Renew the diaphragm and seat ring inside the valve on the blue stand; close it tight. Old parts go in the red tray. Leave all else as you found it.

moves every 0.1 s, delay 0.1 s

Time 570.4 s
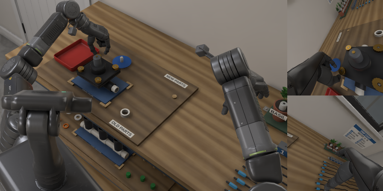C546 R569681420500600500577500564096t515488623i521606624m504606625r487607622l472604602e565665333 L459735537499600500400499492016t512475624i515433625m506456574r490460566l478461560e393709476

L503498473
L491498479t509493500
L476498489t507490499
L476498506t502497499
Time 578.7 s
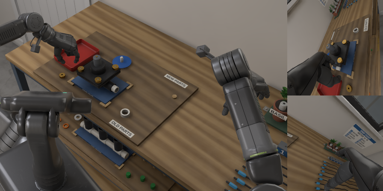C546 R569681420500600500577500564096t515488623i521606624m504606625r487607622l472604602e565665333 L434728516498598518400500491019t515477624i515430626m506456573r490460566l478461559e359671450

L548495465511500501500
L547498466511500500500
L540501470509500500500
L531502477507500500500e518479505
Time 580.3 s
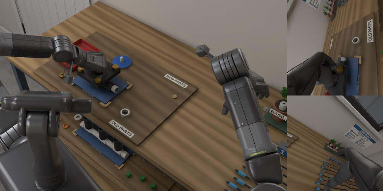C546 R569681420500600500577500564096t515488623i521606624m504606625r487607622l472604602e565665333 L459735503497593537400500492006t515468623i517439624m506457573r490460565l479461559e370663457

L505499483i500497500
L504498475501500499500t502500500i500499500
L503498472t506498500e500488493
L490497478t509493499e494484485
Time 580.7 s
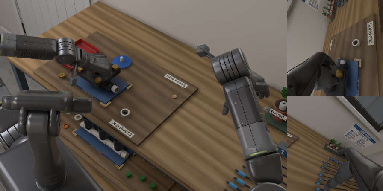C546 R569681421500600500577500564096t515488623i521606624m504606625r487607622l472604602e565665333 L462736498497593538400500492024t509483625i515432625m506457574r490460566l478461560e371661457

L475497489t507489499
L477498506t501496500
L489499518t499500500
L495500524t498501500
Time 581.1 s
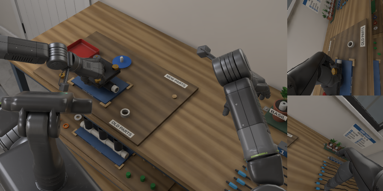C546 R569681420500600500577500564096t515488623i521606624m504606625r487607622l472604602e564665333 L456735495498593538400501492015t517473625i515432626m506457574r490460566l478461560e368657451

L495500527
L509501519i500508499
L525499507i500508499
L524498492i500502500
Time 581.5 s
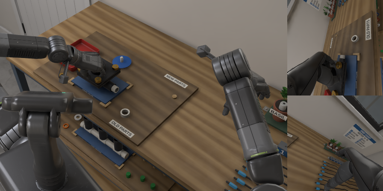C546 R569681420500600500577500564096t515488623i521606624m504606625r487607622l472604602e565665333 L456736504498593538400501492016t516474624i515431626m506457574r490460566l478461560e368661454

L512498480
L505498473i500499500
L504497472e500490494
L490497479t507492500e494485485
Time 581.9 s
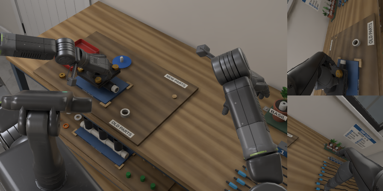C546 R569681421500600500577500564096t515488623i521606624m504606625r487607622l472604602e565665333 L462736499497592538400500492022t510481625i515433626m506457574r490460566l478461560e371661457

L475498490t505489499
L477499505t501496499
L489499517t499500500
L495499524
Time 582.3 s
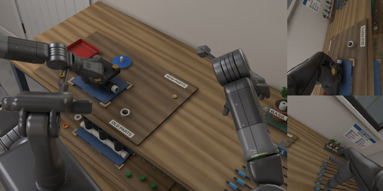C546 R569681420500600500577500564096t515488623i521606624m504606625r487607622l472604602e564665333 L456735495498593538400501492014t516472624i515432626m506457574r490460566l478461560e368657451

L496500527
L509500520i499508499
L525500508i500509499
L523498492i500502500
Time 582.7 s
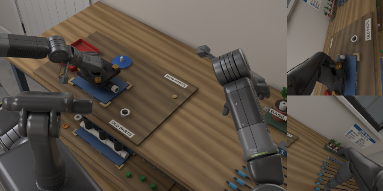C546 R569681420500600500577500564096t515488623i521606624m504606625r487607622l472604602e564665333 L458735504498593537400501492015t515474625i515432626m506457574r490460566l478461560e370662457

L511498480
L505497473i500499500
L504498472e501490495
L490497479t507492499
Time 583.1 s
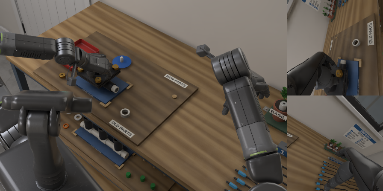C546 R569681420500600500577500564096t515488623i521606624m504606625r487607622l472604602e565665333 L462736498497593538400500492023t510482625i515433626m506457574r490460566l478461560e371660456

L475498491t505490498
L477499506t501497499
L489499517t499500500
L496500523
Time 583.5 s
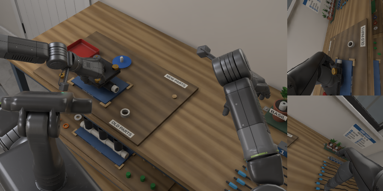C546 R569681420500600500577500564096t515488623i521606624m504606625r487607622l472604602e565665333 L456735495498593538400501492014t516473624i515431626m506457574r490460566l478461560e368656451

L496500527
L509500521i500508499
L524499508i500508498
L523498491i500502499
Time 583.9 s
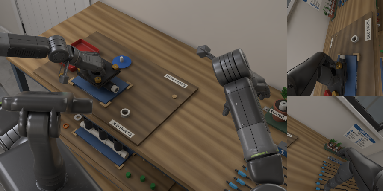C546 R569681420500600500577500564096t515488623i521606624m504606625r487607622l472604602e565665333 L456735504498593538400501492015t515474624i515431626m506457574r490460566l478461560e369660454

L511498479
L505498474i500499501e503487494
L504498472
L491497479t507492499
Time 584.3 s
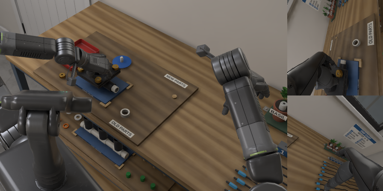C546 R569681420500600500577500564096t515488623i521606624m504606625r487607622l472604602e565665333 L462735498497592538400500492023t510482625i515432625m506457574r490460566l478461560e372658456

L475498490t505490499
L477499506t501497500
L489499517t499500500
L496499524
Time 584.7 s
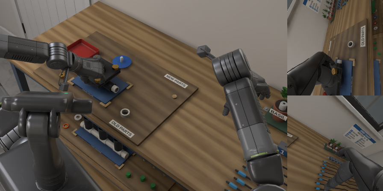C546 R569681420500600500577500564096t515488623i521606624m504606625r487607622l472604602e565665333 L456735495498592538400501492014t516473624i515432626m506457574r490460566l478461560e369655450

L493500527t499501500
L492501519
Li500508498
Li500503499
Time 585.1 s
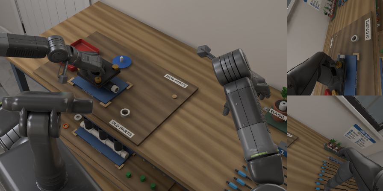C546 R569681421500600500577500564096t515488623i521606624m504606625r487607622l472604602e565665333 L454735504498593537400501492015t515474624i515432626m506457574r490460566l478461560e367660452

Li500501500
Li500499500
Li500499500
L503499500
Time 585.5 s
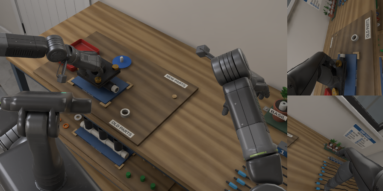C546 R569681420500600500577500564096t515488623i521606624m504606625r487607622l472604602e565665333 L454735504497593538400501492015t515474624i515433625m506457574r490460566l478461560e367659452

L516499501
L529498500e519504519
L525499491e515498512
L512499480
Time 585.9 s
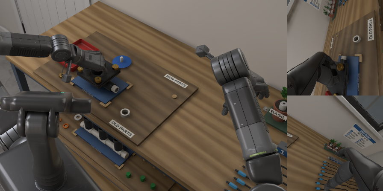C546 R569681420500600500577500564096t515488623i521606624m504606625r487607622l472604602e565665333 L459735504497593538400500492015t515474624i515432625m506457574r490460566l478461560e371661456

L505498474
L503497472t506497500
L490497478t508492499
L475497489t507489499
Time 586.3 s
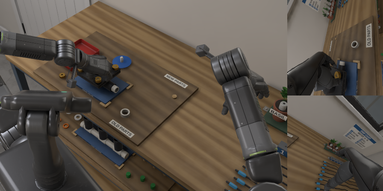C546 R569681420500600500577500564096t515488623i521606624m504606625r487607622l472604602e565665333 L462735495497593538400500492021t514479625i515432625m506457574r490460566l478461560e372657454

L477499505t501496499
L489499518t499500500
L495500524
L496500527i499502500
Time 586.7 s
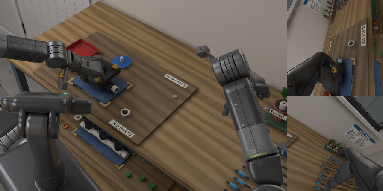C546 R569681419500600500577500564096t515488623i521606624m504606625r487607622l472604602e564665333 L456735497498593538400501493017t516473624i516428626m506457574r490460566l478461560e369657451

L509501520i499508499e509511515
L525500508i500509499
L523498492i500503500
L512497479i501500500
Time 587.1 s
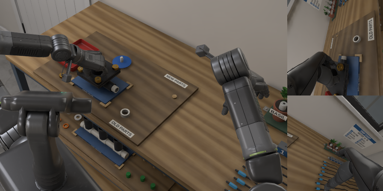C546 R569681421500600500577500564096t515488623i521606624m504606625r487607622l472604602e564665333 L461735504497593537400500492014t516474624i515433625m506457574r490460566l478461560e373659457

L505497473i500499500
L504497472
L490497479t507491499
L475498491t505489499
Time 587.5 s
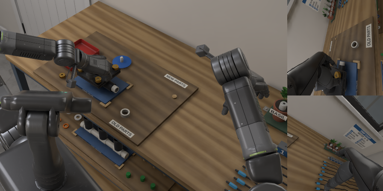C546 R569681420500600500577500564096t515488623i521606624m504606625r487607622l472604602e565665333 L462735496497593538400500492023t513482625i515433625m506457574r490460566l478461560e373656455

L476499506t501497500
L489499517t499500500
L496500523t498502500
L496500527
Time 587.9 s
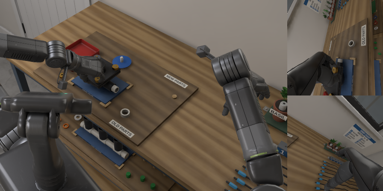C546 R569681420500600500577500564096t515488623i521606624m504606625r487607622l472604602e564665333 L456734496498593538400501493015t516473624i516430626m506457574r490460566l478461560e369655450

L509501520i499508499e509509515
L524499508i500508499
L523498492i500502500
L512498480
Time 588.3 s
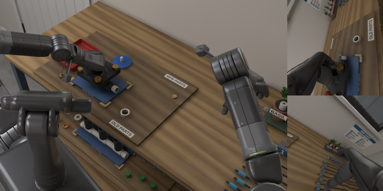C546 R569681421500600500577500564096t515488623i521606624m504606625r487607622l472604602e564665333 L459735504498593537400501492015t515474624i515433625m506457574r490460566l478461560e372659456

L506498473i500499500
L504498472t505497500
L490497478t507491500
L475498490t506489499
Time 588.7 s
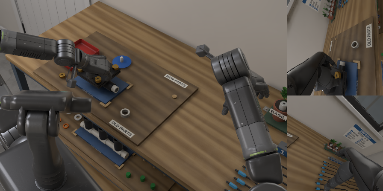C546 R569681420500600500577500564096t515488623i521606624m504606625r487607622l472604602e565665333 L462735495497593538400500492020t513479625i515432625m506457574r490460566l478461560e373654454

L477499506t501496500
L489499518t499500500
L495499524
L495500526
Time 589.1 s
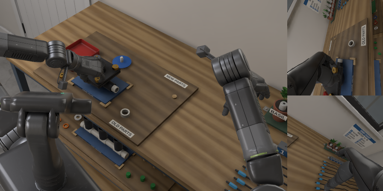C546 R569681419500600500577500564096t515488623i521606624m504606625r487607622l472604602e564665333 L456734498498593538400501493017t516473624i515427626m506457574r490460566l478461560e369655451

L506501517t500501500i501507499e506510512
L520499505i501507499e516502515
L518498493i500502500
L506498485
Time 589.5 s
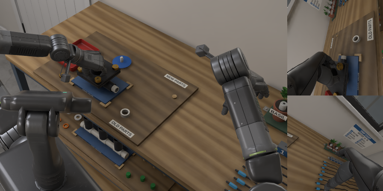C546 R569681421500600500577500564096t515488623i521606624m504606625r487607622l472604602e564665333 L458735504497593537400501492015t515474624i515433625m506457574r490460566l478461560e372658455

L497498485i500499500
L495498490500500500500
L497499495
hold
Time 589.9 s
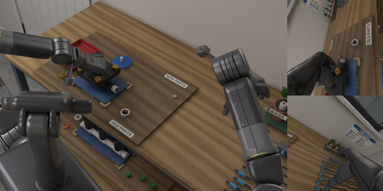C546 R569681420500600500577500564096t515488623i521606624m504606625r487607622l472604602e564665333 L459734499497593538400500492015t515475624i516433625m506457574r490460566l478461560e372655453

hold
hold
hold
Lt500495500i500504500
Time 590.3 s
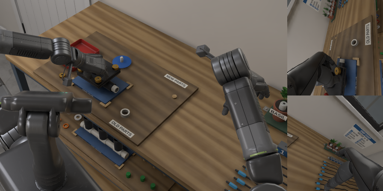C546 R569681420500600500577500564096t515488623i521606624m504606625r487607622l472604602e565665333 L459735499497593537400500492015t515475624i516432625m506457574r490460566l478461560e372655453

hold
Lt500495500
Lt500499500i499500500
Lt500495499i500505499r500500499l500500499
